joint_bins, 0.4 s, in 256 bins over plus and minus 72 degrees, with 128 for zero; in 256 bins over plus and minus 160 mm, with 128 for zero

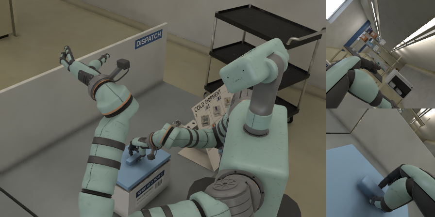R joints 10 33 -32 133 33 -123 105, 383 -222 1036, 17 -7 -98, 90 -39 18, 9, tips 13 25 104, 13 55 105, 6 38 53. L joints 70 52 -17 121 67 -66 148, 444 64 1578, 23 -97 8, -97 -24 -9, 81, tips 13 10 103, 18 -89 104, 3 -89 105. Torso joints 414. Base. Camera 71 944 2036, 16 -83 -54, -97 -23 7

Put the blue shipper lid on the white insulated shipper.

127 130 126 125 125 134 127 0 128 128 128 128 128 128 128 128 128 128 128 128 128 128 128 128 255 128 128 128 128 128 128 128 128 128 128 128 128 128
